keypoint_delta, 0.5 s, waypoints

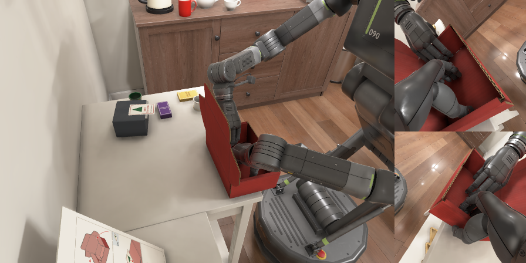R 108 641 663, -7 100 2, 28 4 -96, 26, tips 16 30 123, 21 71 125, 4 71 125, -12 70 121, -27 70 109. L 145 647 519, -6 100 -1, 23 0 -97, 73, tips 16 -3 124, 20 -90 125, 4 -91 125, -13 -93 122, -27 -91 109. Base. Camera 1444, 0 68 73, 100 0 0

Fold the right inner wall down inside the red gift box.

R498497503506501483495499518t501515496i499489498m500493499r500497500l500496500 L503510499501501495500501504t499501500i501499500m500500500r500500500l499497499 B500500500
